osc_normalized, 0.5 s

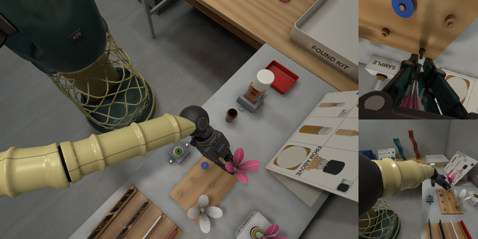R 901 29 80, 68 2 -73, -2 100 1, 13. Camera 860 -121 784, -26 22 -94, 74 67 -5

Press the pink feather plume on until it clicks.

[-0.494, -0.235, 0.122, 0.005, -0.003, 0.506, 1.00]
